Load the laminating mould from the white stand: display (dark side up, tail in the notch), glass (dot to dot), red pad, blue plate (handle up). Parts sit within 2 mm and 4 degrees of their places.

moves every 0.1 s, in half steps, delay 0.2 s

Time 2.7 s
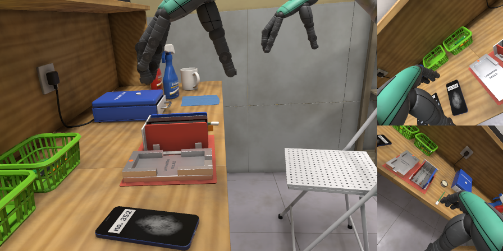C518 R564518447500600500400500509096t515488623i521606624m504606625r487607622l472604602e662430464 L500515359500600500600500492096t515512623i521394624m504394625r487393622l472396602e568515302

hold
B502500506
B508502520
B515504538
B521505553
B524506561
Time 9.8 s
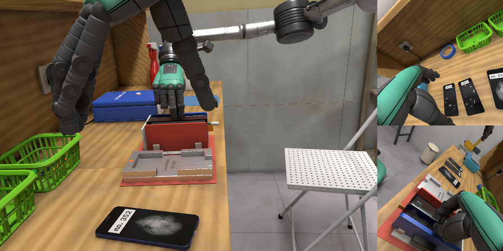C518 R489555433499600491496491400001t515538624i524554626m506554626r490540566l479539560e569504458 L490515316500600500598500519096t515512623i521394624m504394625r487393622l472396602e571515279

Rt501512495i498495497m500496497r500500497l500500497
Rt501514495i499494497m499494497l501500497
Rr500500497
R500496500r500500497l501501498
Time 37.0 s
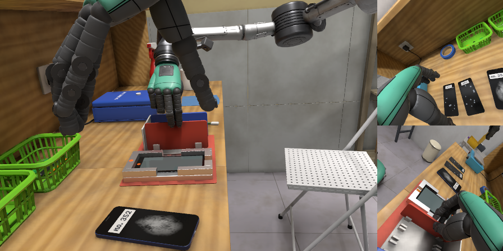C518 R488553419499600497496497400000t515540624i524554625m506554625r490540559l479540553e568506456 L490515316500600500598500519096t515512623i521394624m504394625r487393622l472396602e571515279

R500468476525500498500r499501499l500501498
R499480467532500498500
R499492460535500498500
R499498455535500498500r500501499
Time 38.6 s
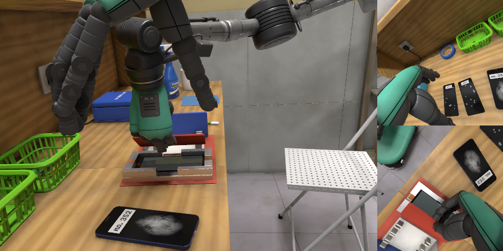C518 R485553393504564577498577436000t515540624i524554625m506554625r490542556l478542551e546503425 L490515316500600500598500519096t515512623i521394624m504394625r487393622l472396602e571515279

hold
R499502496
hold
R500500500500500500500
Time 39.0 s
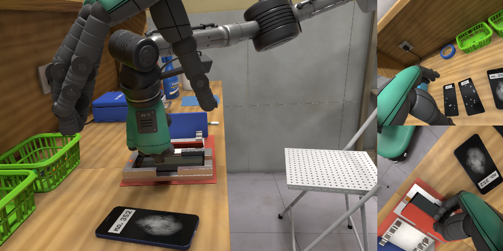C518 R484555390504557582499582443000t515540624i524554625m506554625r490542556l478542551e544503416 L490515315500600500598500519096t515512623i521394624m504394625r487393622l472396602e571515279

hold
hold
R503502501499500506500
R504506502498500508500e503500519
R501512502
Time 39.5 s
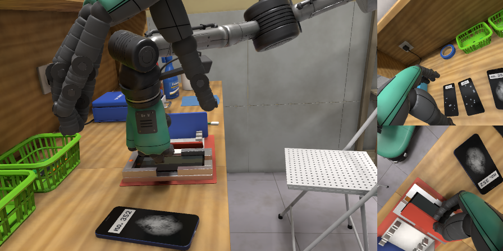C518 R484556390504557582499582443000t515540624i524554625m506554625r490542556l478542551e544503416 L490515316500600500598500519096t515512623i521394624m504394625r487393622l472396602e571515279

R500514500
R502510499
R503504501
R500504500499500496500
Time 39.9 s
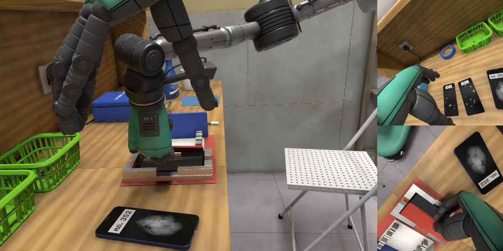C518 R484558391502557582496582443000t515540624i524554625m506554625r490542556l478542551e544503418 L490515316500600500598500519096t515512623i521394624m504394625r487393622l472396602e571515279

R498508501499502491500
R498504501
R498502504
hold
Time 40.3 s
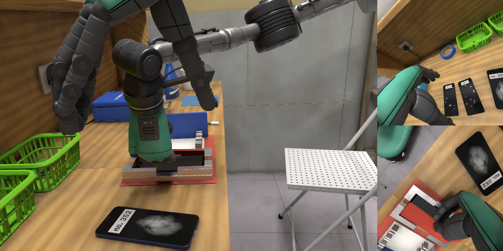C518 R485560391504558582498582442000t515540624i524554625m506554625r490542556l478542551e544504416 L490515316500600500598500519096t515512623i521394624m504394625r487393622l472396602e571515279

R501502504
Ri498492497r500501499
hold
hold
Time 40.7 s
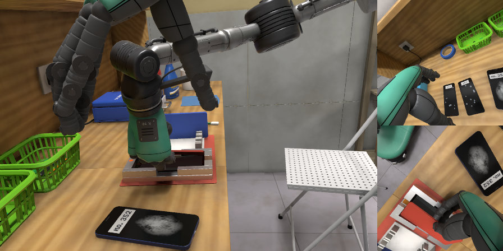C518 R484560391505558582499582442000t516540624i524555625m506554625r490542556l478542551e544504416 L490515315500600500598500519096t515512623i521394624m504394625r487393622l472396602e571515279

R499498503
R500492500
R500482500
R500476500
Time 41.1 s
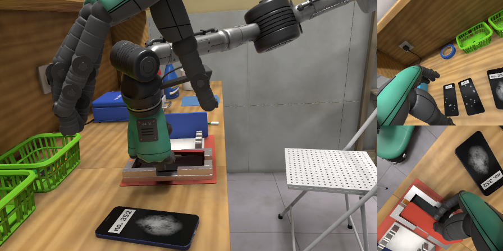C518 R484560391505558582499582442000t516540624i523555625m506554625r490543556l478542550e544504416 L490515315500600500598500519096t515512623i521394624m504394625r487393622l472396602e571515279

R499478498
R501486497
R502494499
hold
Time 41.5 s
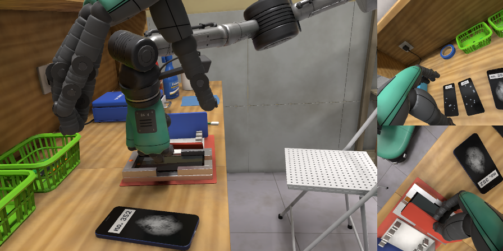C518 R484556391505558582498582442000t515540624i523554625m506554625r490543556l478542550e544502417 L490515316500600500598500519096t515512623i521394624m504394625r487393622l472396602e571515279

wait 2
R502504499499498503500
R503510501498498504500
R503514501498498504500
R501514502
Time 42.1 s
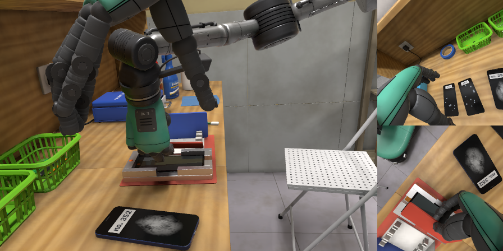C518 R484556390504558581498582442000t515540624i523554625m506554625r490543556l478542550e544502417 L490515316500600500598500519096t515512623i521394624m504394625r487393622l472396602e571515279

R503508501
R503504501
R500504500499500496500
R497508499499500491500
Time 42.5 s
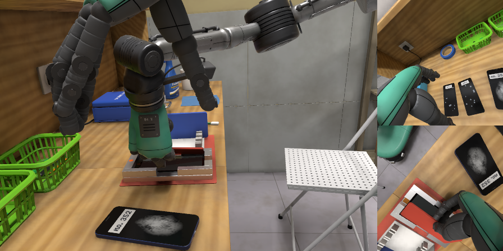C518 R485558391502559581497581441000t515540624i523554625m506554625r490543556l478542550e545504418 L490515316500600500598500519096t515512623i521394624m504394625r487393622l472396602e571515279

R497506502500500493500
hold
R499500503
R501500502
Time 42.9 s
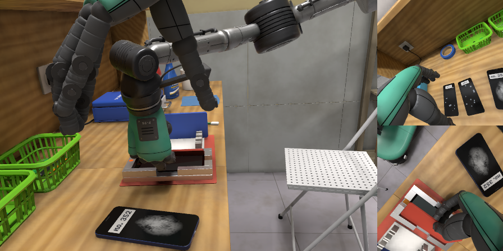C518 R484560391505559581501581441000t515540624i523554625m506554625r490543556l478542550e544504416 L490515316500600500598500519096t515512623i521394624m504394625r487393622l472396602e571515279

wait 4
R501500502
R501500504
hold
hold
R500502500504502502500t501509497i499494498m500495498
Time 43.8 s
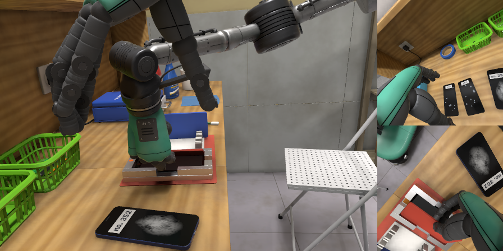C518 R484560391505559581501581441000t515540624i523554625m506554625r490543556l478542550e544504416 L490515315500600500598500519096t515512623i521394624m504394625r487393622l472396602e571515279

R502504499506502506500t500503499i500498499m500498499
R500502500501500504500t500499500i500501500m500501500
R501498502489500502500t500499500i500502500
R501496502483500500500t500499500i500502500m500502500
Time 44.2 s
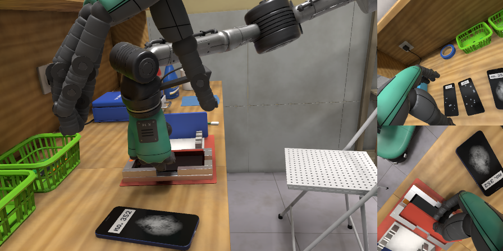C518 R484560391504557582499582443000t515539624i524554625m506554625r490543556l478542550e544504416 L490515315500600500598500519096t515512623i521394624m504394625r487393622l472396602e571515279

R500496500481500501500t500498500i500503500m500502500
R501496497482500502500t500494500i500506500m500507500r500499501l500499501
R499498496485500503500t500495500r500499502l501497503
R499506496488500501500r500499505l500499504
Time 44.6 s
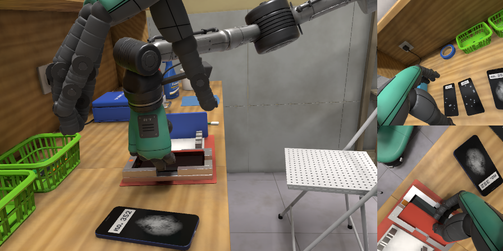C518 R484560391504564577499577436004t515537624i524556625m506556625r490543556l478542550e545505420 L490515316500600500598500519096t515512623i521394624m504394625r487393622l472396602e571515279

R501516494m500501500r500499504l500499503
R501518497496500501500r500499507l500500506
R500518500496500501500r500499505
R501514502496500501500r500499504
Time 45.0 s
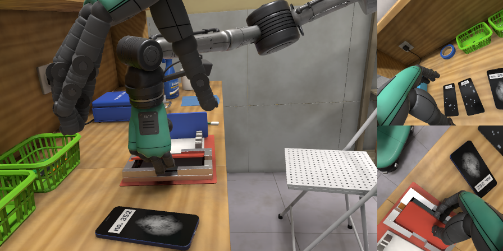C518 R484561390503571570498571429015t515532624i524562625m506562626r490541559l478540554e546506422 L490515316500600500598500519096t515512623i521394624m504394625r487393622l472396602e571515279

R500510500494500499500r500500502
R501506497493500500500
R501504497491500501500
R502502496491500501500
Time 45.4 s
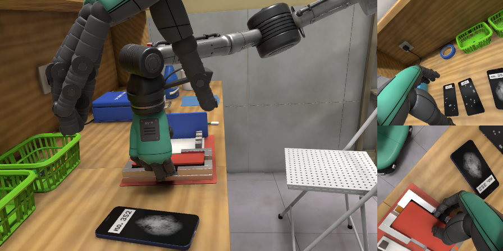C518 R484565389503573568498568427015t515532624i524562625m506562626r490540565l478539559e547507423 L490515316500600500598500519096t515512623i521394624m504394625r487393622l472396602e571515279

R499500496491500501500
R499500496
hold
hold
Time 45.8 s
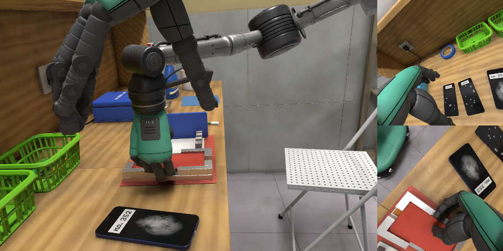C518 R484566388503578563497563422015t515532624i524562625m506562625r490540566l478539559e548508425 L490515316500600500598500519096t515512623i521394624m504394625r487393622l472396602e571515279

hold
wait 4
R500478500496500501500
R501456502490500499500
R502430513481500501500e504476541
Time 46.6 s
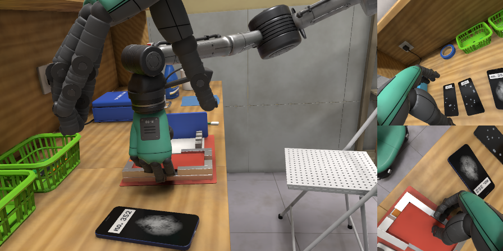C518 R484566388503578563497563422015t515532624i524562625m506562625r490540566l478539559e548508425 L490515316500600500598500519096t515512623i521394624m504394625r487393622l472396602e571515279

R503418529474500501500
R505426562469500501500
R510448590468500502500
R510474609467500501500
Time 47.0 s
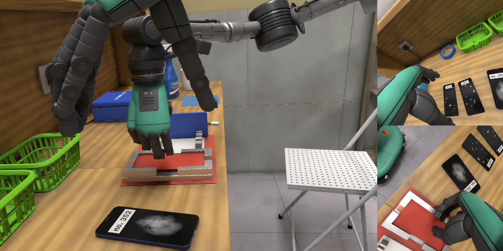C518 R484553390502585552497552415015t515532624i524562625m506562625r490540566l478539559e549504433 L490515315500600500598500519096t515512623i521394624m504394625r487393622l472396602e571515279

R511496613467500501500
R512506615467502501500
R511508613467500501500
R510508609468500502500
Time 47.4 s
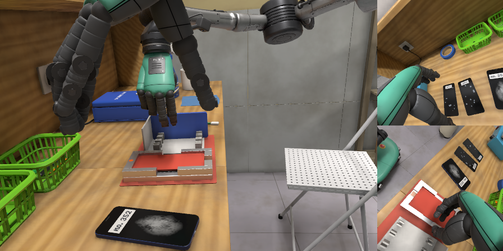C518 R487547410501595530497530405015t515532624i524562625m506562625r490540566l478539559e560503450 L490515316500600500598500519096t515512623i521394624m504394625r487393622l472396602e571515279

R509508600472500502500
R508506579477500501500
R505504554483500500500
R503502527
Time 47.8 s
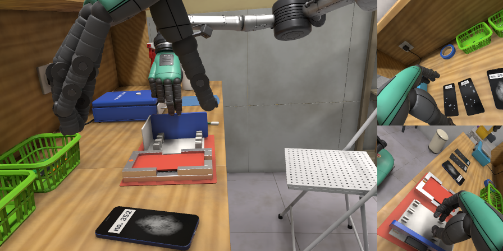C518 R488549430499600509497509400015t515532624i524562625m506562625r490540566l478539559e568502459 L490515316500600500598500519096t515512623i521394624m504394625r487393622l472396602e571515279

R503500508
hold
hold
R500512500500500500500
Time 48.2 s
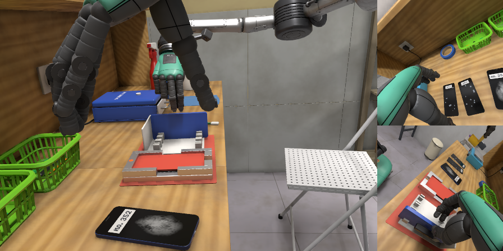C518 R489550439499600499497499400015t515532624i524562625m506562625r490540566l478539559e569502459 L490515316500600500598500519096t515512623i521394624m504394625r487393622l472396602e571515279

R501522502497502499500
R501526502
R501520502500500500500e500500500
R502512499
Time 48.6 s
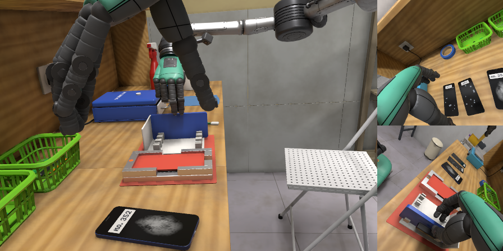C518 R489553440499600498496498400015t515532624i524562625m506562625r490540566l478539559e569502459 L490515316500600500598500519096t515512623i521394624m504394625r487393622l472396602e571515279

hold
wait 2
R501500502t500505500i500495500m500495500
R501502502
R500502500t500505500i500495500m500494500
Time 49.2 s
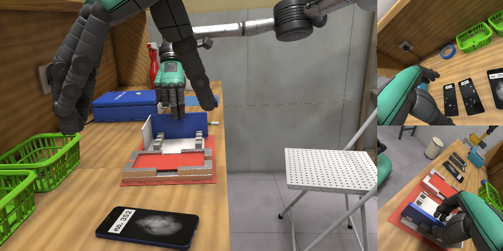C518 R490555440499600498496498400015t515532624i524562625m506562625r490540566l478539559e569503459 L490515316500600500598500519096t515512623i521394624m504394625r487393622l472396602e571515279

Rt500504500i500495500m500494500
R500502500t500501499i500499499m500499499
Rt502516494i498493497m499493496r500500499l501500499
Rt504531485i497487494m499487492r500500497l501500497
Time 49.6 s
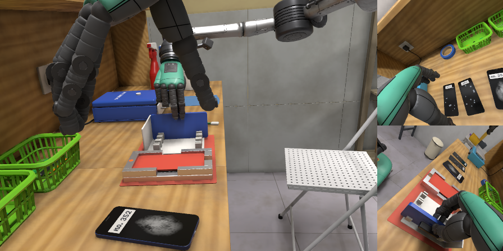C518 R490555440499600498496498400006t515536625i524557626m506556626r490540566l478539559e569503459 L490515316500600500598500519096t515512623i521394624m504394625r487393622l472396602e571515279

R500500500t505539478i496481491m499482489
Rt505537479r500500497
Ri496481491m499481489r500500497l500500498
Rm500481489l500500498
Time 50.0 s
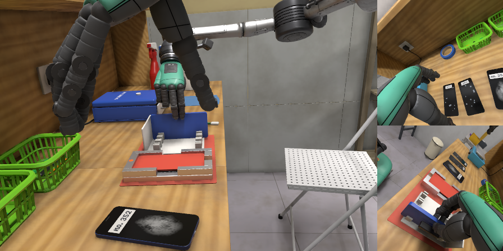C518 R490556440499600498496498400002t515539624i523556625m506556625r490540564l479540557e569503459 L490515316500600500598500519096t515512623i521394624m504394625r487393622l472396602e571515279

Rr500500497l500501498
R500496500
R503482501r500501497l500501498
R502464499502500499500
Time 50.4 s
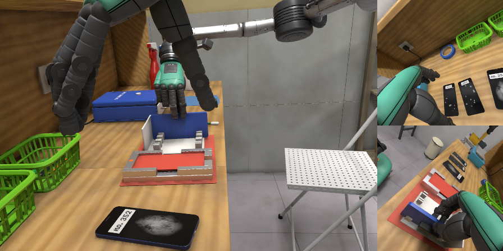C518 R489556440499600498496498400002t516539624i527555625m506555625r490540560l479540554e569503459 L490515316500600500598500519096t515512623i521394624m504394625r487393622l472396602e571515279

R502452489507500500500
R500448476516500499500r499501498l500501498
R499462460525498498500
R499478445532498498500
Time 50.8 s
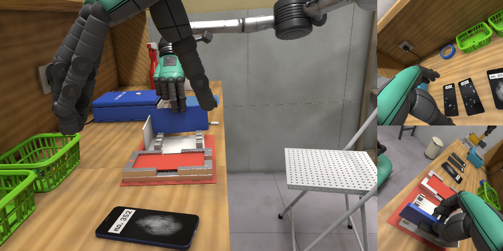C518 R490551440500600499496499400002t516539624i527555625m506555625r490541558l478541553e569501460 L490515316500600500598500519096t515512623i521394624m504394625r487393622l472396602e571515279

R498492436535500498500i492482491r500502499
R496498437535500498500
R496504437535500498500
R496506437535500498500t506538478
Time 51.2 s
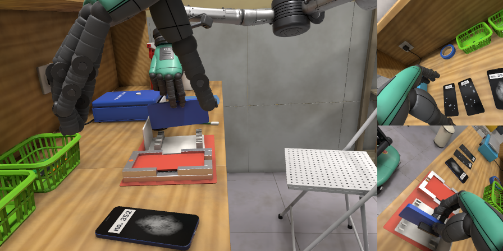C518 R490545431501598519497519402002t516538624i527554625m506556625r490542556l478542551e567499459 L490515316500600500598500519096t515512623i521394624m504394625r487393622l472396602e571515279

R498508436535500498500
R496510437535500498500
R496512437536500500500
R498512439536500500500
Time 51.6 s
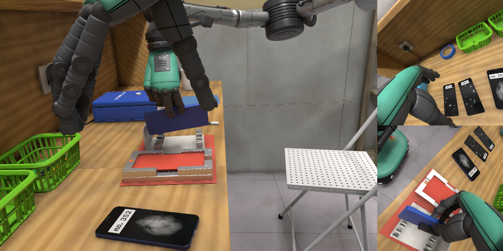C518 R489546419503590544497544410002t515538624i528553624m507556625r490543556l478542551e559501451 L490515316500600500598500519096t515512623i521394624m504394625r487393622l472396602e571515279

R497514442535498498500t507538478i491482491
R495516443535498498500
R494520444535500498500
R492524445535500498500
